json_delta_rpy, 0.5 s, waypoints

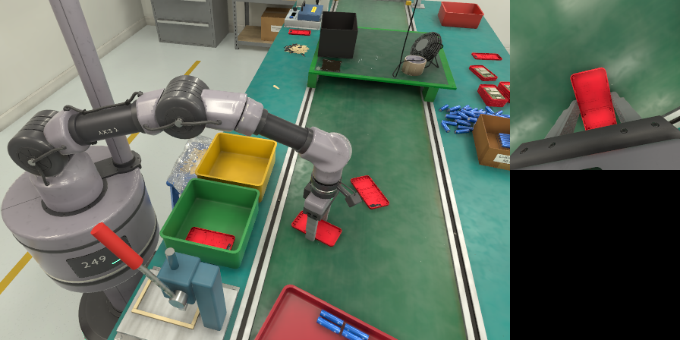R 378 526 13, -1 0 -100, 44 -90 0, 64. Camera 773 115 736, -64 36 -68, 50 87 -1

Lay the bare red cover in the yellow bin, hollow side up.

{"arm": {"position": {"x": -19.9, "y": -8.0, "z": 60.2}, "rotation": {"roll": -0.1, "pitch": 0.1, "yaw": 2.7}, "grip": 0.49}}
